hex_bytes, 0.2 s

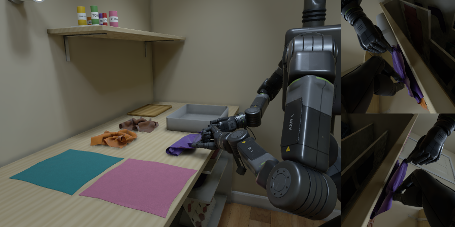R 146 349 1049, -87 27 41, -43 -3 -90, 0, tips 15 43 125, 16 56 127, 6 45 62, -10 43 56, -22 42 51. L 90 347 912, -88 27 39, -39 3 -92, 0, tips 16 -39 125, 17 -53 126, 6 -45 63, -10 -43 56, -22 -42 51. Base. Camera 1191, 0 24 97, 100 2 0

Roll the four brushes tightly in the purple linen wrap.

83F7F47CB7F370180AFFF8008008008008008008008008008008008008008008008318037CD80B6FE7E3FFF800800800800800800800800800800800800800800800800800800
